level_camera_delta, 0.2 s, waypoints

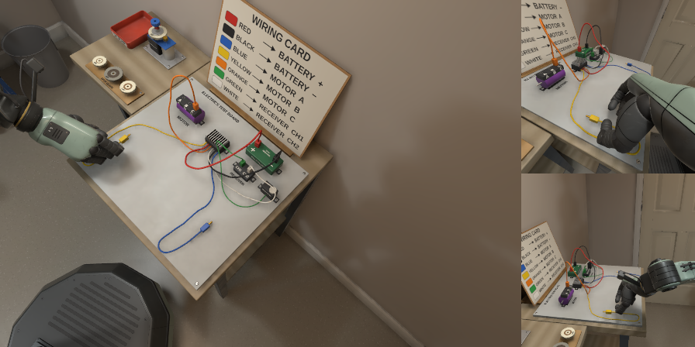R -314 684 399, 27 89 36, 80 0 -60, 12, tips 22 34 129, 23 79 131, 8 52 89, -14 48 80. Base. Camera 717, 8 90 43, 100 -9 0

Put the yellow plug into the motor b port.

R500500500500500500501t500500499i500499500m500500500r500500500 B500500500
